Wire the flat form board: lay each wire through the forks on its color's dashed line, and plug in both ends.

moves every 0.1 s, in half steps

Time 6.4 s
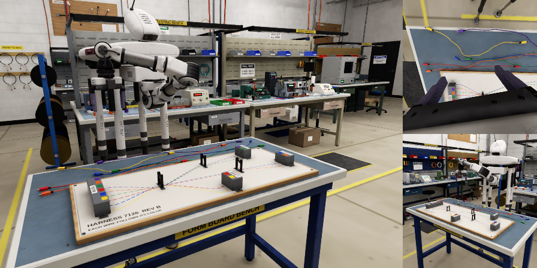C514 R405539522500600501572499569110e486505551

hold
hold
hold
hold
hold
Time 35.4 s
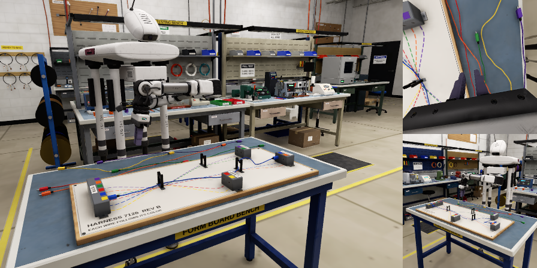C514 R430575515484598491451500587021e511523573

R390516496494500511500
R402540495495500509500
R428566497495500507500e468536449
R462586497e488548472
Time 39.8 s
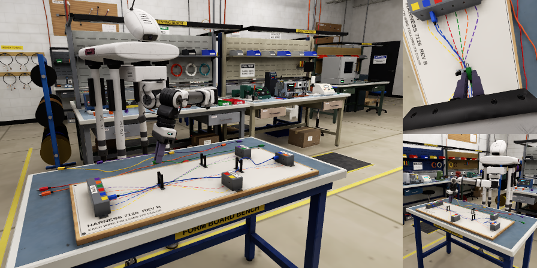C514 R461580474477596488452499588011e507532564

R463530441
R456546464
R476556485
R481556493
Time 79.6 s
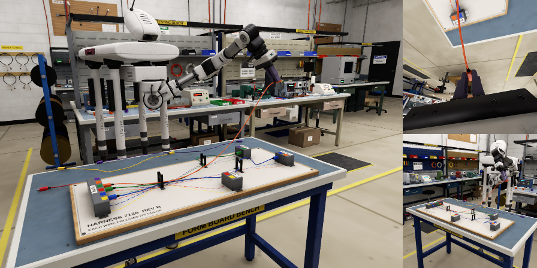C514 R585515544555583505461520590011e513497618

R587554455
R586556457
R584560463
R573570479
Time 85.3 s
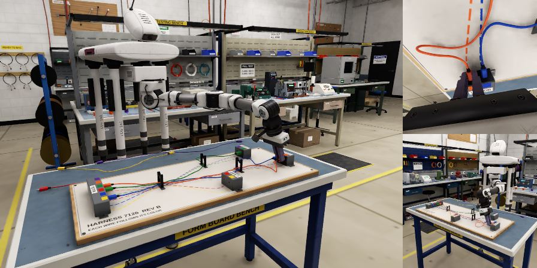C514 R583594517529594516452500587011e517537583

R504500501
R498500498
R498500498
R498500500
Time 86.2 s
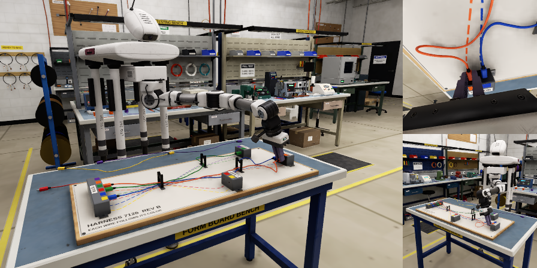C514 R583594517530594516452501588017e518537584

hold
R500494500
R500472500
R498444500
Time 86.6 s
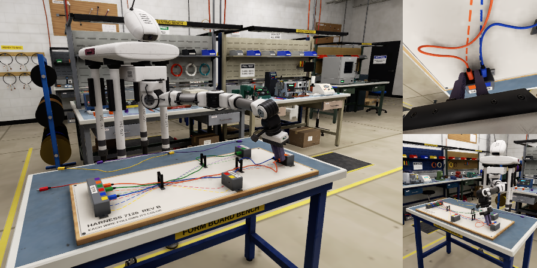C514 R583592517530594516452500587021e518536584

R488418498500500502500
R472408494
R439430488497498504500e504470517
R409462484497498506500e509490527
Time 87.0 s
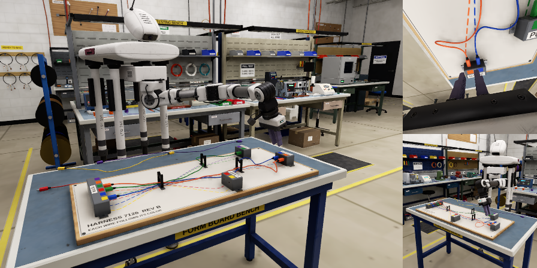C514 R576575515529594516451501587021e518528586

R393486482497500508500e509496527
R388498479497500510500e505500521
R384502479495500509500
R384502477495500509500e501486506
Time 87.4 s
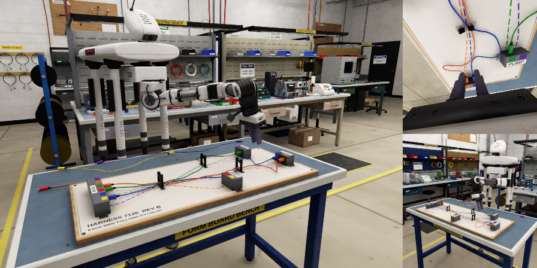C514 R554573511524596513451501587021e519528591

R384504479497498510500e498480502
R382504478497498510500e494470497
R384504479495500509500e495478493
R386504479495500509500
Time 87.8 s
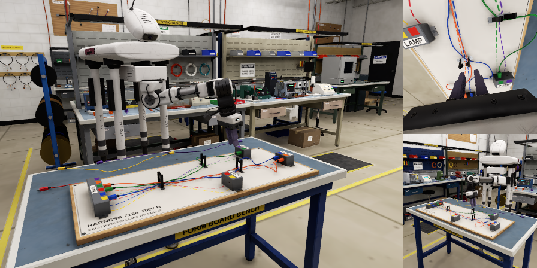C514 R530574506519598510451501587021e518523590

R384502477495500509500
R384502479497500510500
R384502479497500510500
R386502479497498510500
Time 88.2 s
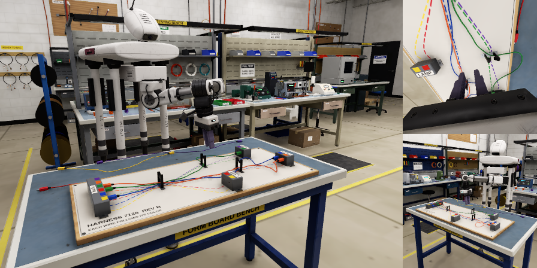C514 R509574502514599507451501587021e517523585

R386502477495498509500
R386502479495500509500
R388502479495500507500
R386500479497500508500
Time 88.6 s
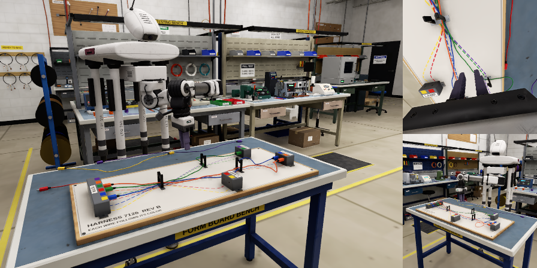C514 R482574497507600503450501587021e513524577

R386500479497500510500
R386500479495500509500
R388502479495500509500
R386502479495500509500
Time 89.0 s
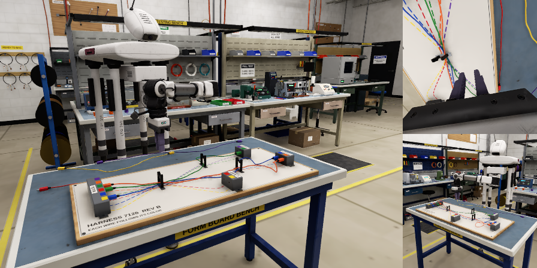C514 R458575492501600500450501586021e507524566

R386500479495498507500
R386500479495500507500
R388500479497500510500e453514443
R388502479497500510500
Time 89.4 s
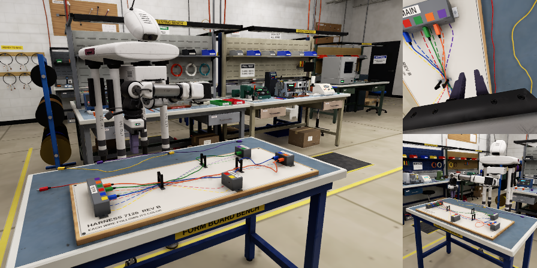C514 R437575488497600497449501586021e498525554

R388500479495500507500
R386500479495500507500
R386500479495500509500
R386500479495500509500
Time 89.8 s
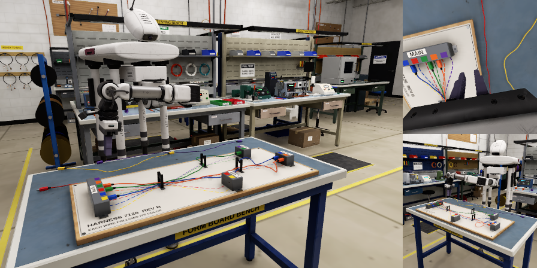C514 R410575483490599494449500586021e485526543

R388500479495500509500
R388500479495500507500
R386500479495498507500
R386500479495498507500
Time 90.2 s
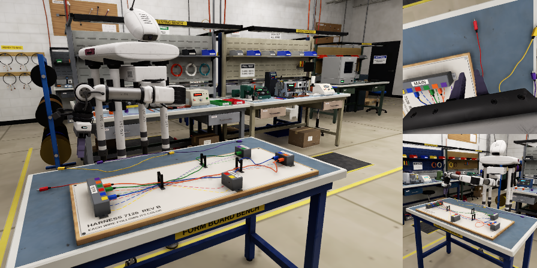C514 R389575479486599491449500586021e469527533

R386502479495500509500
R390508479495500509500
R398528481495500507500
R414552483497500506500
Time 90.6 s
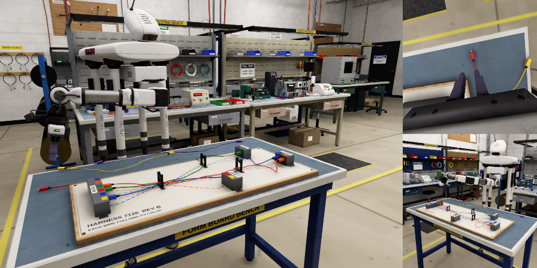C514 R366576474480597488448500586021e452528527

R447578489497500504500
R478590495
R498580500498500502500
R500558500
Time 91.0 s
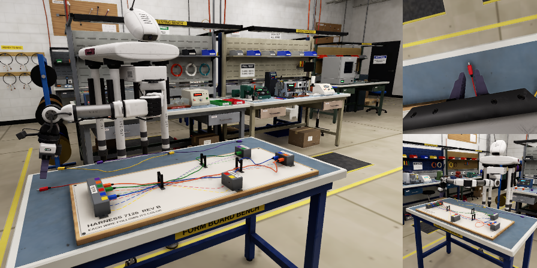C514 R356592472479597487448500586021e446537526

R502532500
hold
hold
hold
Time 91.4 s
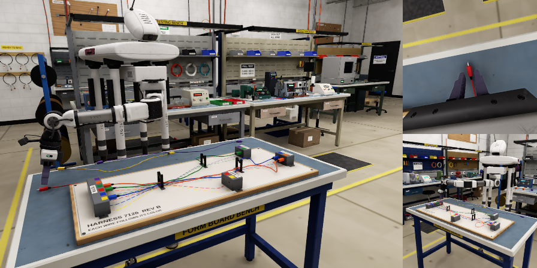C514 R356598472478597486448500586021e447539526

hold
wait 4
R498514498
R498528498500502500500
R498532500
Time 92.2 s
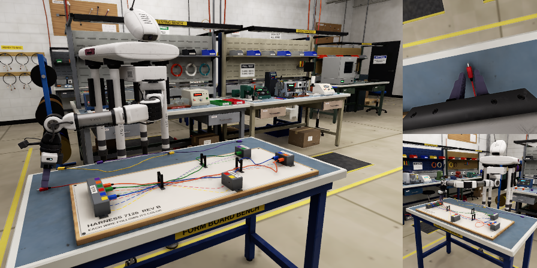C514 R356602472478597487449500586021e446540526

R500526500500504500500
R500516500
hold
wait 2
R500498502500500500479
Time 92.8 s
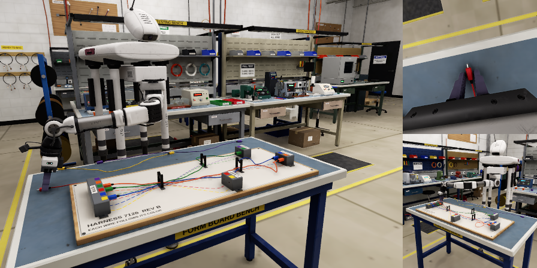C514 R356604472478597487450500587021e446542526

hold
R500500500
hold
hold
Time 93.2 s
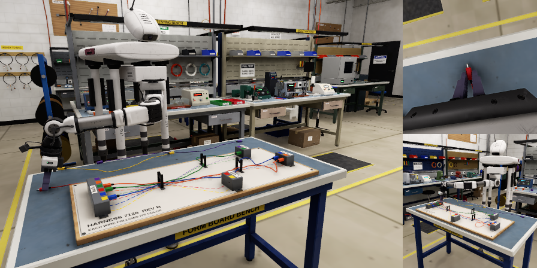C514 R356604472478597487450500587011e446542526

hold
R500486500
R500458500
R502426500
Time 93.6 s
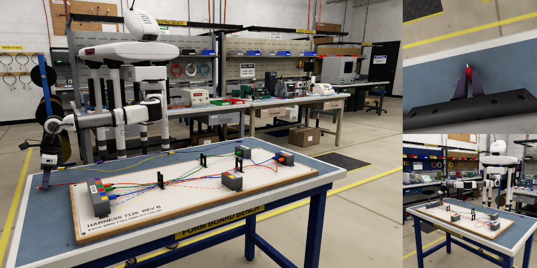C514 R356602472478597487450500587011e446540526

R506402499e508458503
R526402499e520458505
R561420498e547468510
R589448498e572476518
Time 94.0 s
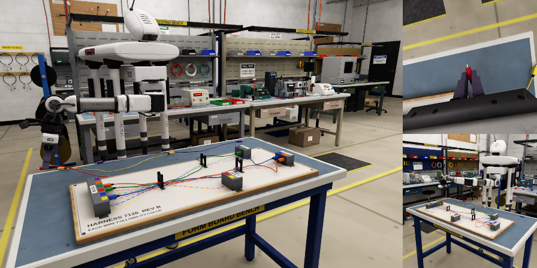C514 R360583472478597487450501587011e451532527

R607478498e586496523
R613496499e591502530
R617502497e588508534
R617502497e586506539
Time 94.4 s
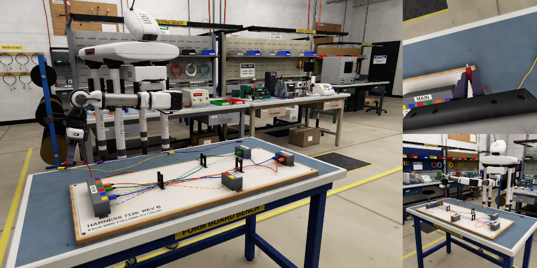C514 R385579472477597487450500587011e470532533

R615502497
R615502499
R615500497
R615502497
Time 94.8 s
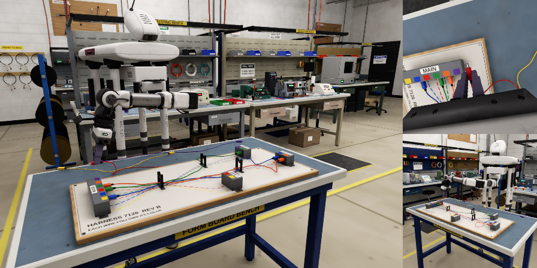C514 R406579472477596487450500587011e486533542

R615502497
R615502497
R615500497500502498500
R617500497
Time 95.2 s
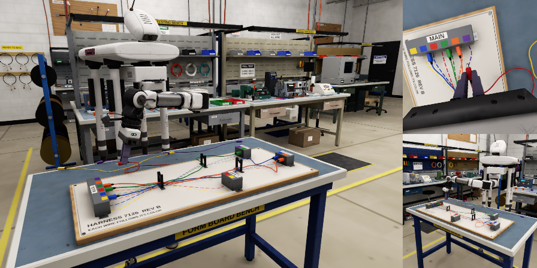C514 R434579471477597487451500587011e498534552

R617500497
R616502495
R614504493
R573512481
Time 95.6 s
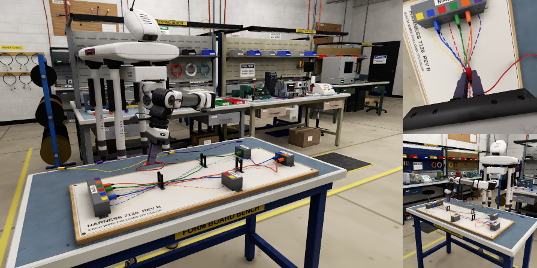C514 R458580471477597487451500587011e505535561

R503526462
R461542461
R469554476
R483556488
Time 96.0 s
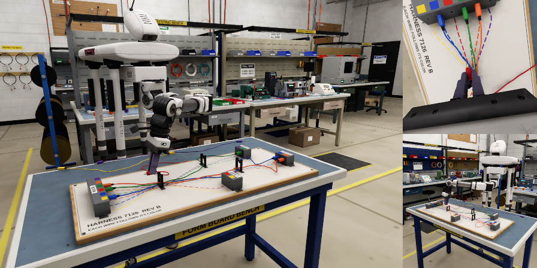C514 R456587464478597488451500587011e501539556

R482552486
R461536471
R434512451
R421494441
